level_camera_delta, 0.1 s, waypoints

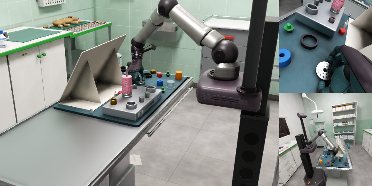R 12 621 1686, 25 96 -12, -42 0 -91, 35, tips 15 12 111, 15 82 112, 6 43 74, -10 40 66, -21 39 59. Base. Camera 635, 0 37 93, 100 0 0

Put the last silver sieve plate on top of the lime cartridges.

R500501500500500499501t500500500i499500499m500500500r500500500l500500500 B500500500
